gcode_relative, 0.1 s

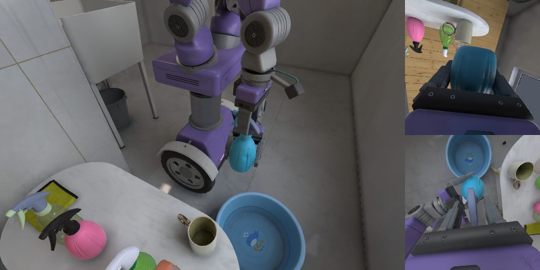R 310 -344 707, 0 0 -100, -11 -99 0, 51. L 312 -357 578, 14 -96 -26, 99 15 0, 83. Camera 393 -740 1025, -36 64 -68, 88 47 -2

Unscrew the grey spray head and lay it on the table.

T1 G91 G1 X0.0 Y0.4 Z-8.0 A0.1 B0.0 C-0.3 S51.5
T2 G91 G1 X0.0 Y0.0 Z0.0 A0.0 B0.0 C0.0 S77.2
